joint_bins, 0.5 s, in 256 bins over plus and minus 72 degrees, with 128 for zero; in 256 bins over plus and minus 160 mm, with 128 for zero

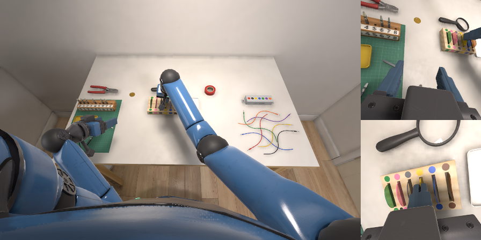R joints -35 42 58 1 -82 31, 618 168 857, 26 19 -95, 10 -98 -17, 2. L joints 49 -10 135 41 -94 -31, 411 378 930, 74 -15 -66, -2 -98 20, 65. Torso joints 627. Camera 97 11 1538, 52 8 -85, 16 -99 0

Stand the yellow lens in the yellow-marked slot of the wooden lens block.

129 127 136 128 121 128 35 128 128 128 128 128 128 177 128
